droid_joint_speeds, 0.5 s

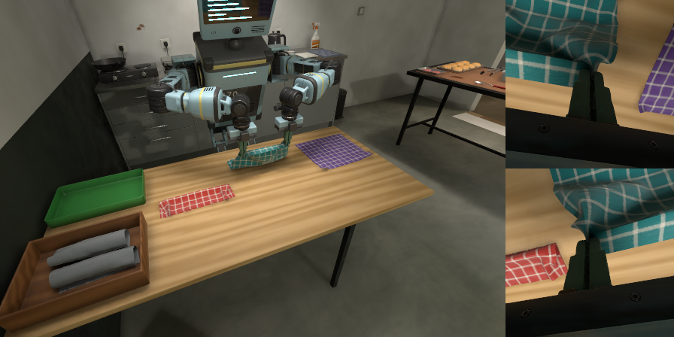R joints 117 28 -96 96 -86 86 -112, 502 -113 135, -5 0 -100, 2 100 0, 2. L joints 117 26 -96 95 -86 86 -112, 497 98 131, -6 0 -100, 1 100 0, 3. Torso joints 425. Base. Camera 1342 -362 681, -76 26 -59, 35 94 -4

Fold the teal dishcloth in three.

[0.12, 0.09, 0.04, 0.33, 0.10, 0.06, 0.23, 1.00, 0.10, 0.10, 0.07, 0.32, 0.09, 0.08, 0.21, 0.95, 0.000, 0.000, 0.000, 0.000]
